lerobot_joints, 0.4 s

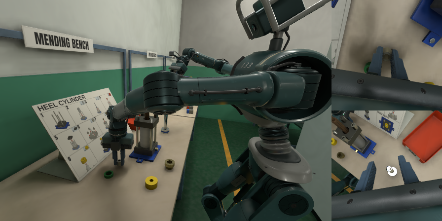R joints 103 75 -85 119 -79 63 1, 459 -233 316, 45 45 -77, 71 -71 0, 46. L joints 87 23 -116 67 -81 65 -35, 556 169 24, 0 1 -100, -97 -23 0, 17. Torso joints 407. Base. Camera 255 674 430, 22 -93 -30, -97 -24 5
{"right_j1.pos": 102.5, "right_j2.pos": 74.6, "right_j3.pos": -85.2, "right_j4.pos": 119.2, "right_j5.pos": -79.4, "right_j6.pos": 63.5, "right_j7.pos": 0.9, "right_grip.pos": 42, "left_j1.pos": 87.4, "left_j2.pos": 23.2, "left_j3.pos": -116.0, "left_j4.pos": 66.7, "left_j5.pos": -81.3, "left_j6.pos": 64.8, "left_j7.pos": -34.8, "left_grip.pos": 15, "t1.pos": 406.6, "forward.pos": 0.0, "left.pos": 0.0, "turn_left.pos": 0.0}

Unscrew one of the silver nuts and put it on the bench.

{"right_j1.pos": 102.5, "right_j2.pos": 74.6, "right_j3.pos": -85.2, "right_j4.pos": 119.1, "right_j5.pos": -79.4, "right_j6.pos": 63.5, "right_j7.pos": 0.9, "right_grip.pos": 42, "left_j1.pos": 86.0, "left_j2.pos": 22.6, "left_j3.pos": -116.1, "left_j4.pos": 65.4, "left_j5.pos": -81.7, "left_j6.pos": 63.9, "left_j7.pos": -36.0, "left_grip.pos": 0, "t1.pos": 406.5, "forward.pos": -0.1, "left.pos": 0.0, "turn_left.pos": 0.0}
